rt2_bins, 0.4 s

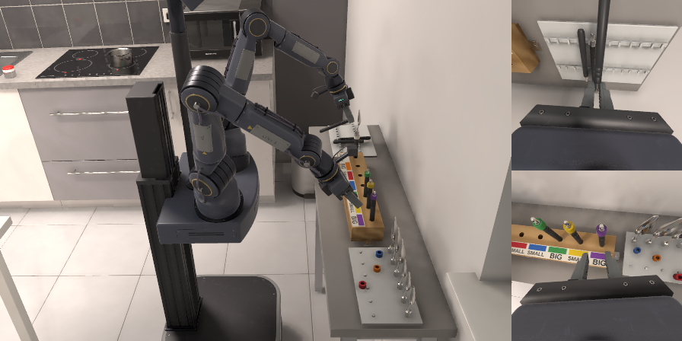R 470 -279 121, 59 14 -79, 22 -98 -1, 30. L 524 281 103, 40 -6 -91, 6 100 -4, 8. Base. Camera 288 -1411 916, -7 85 -52, 100 5 -5

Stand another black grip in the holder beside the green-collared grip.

0 154 67 95 127 127 100 185 107 55 152 123 71 120 254 128 128 128
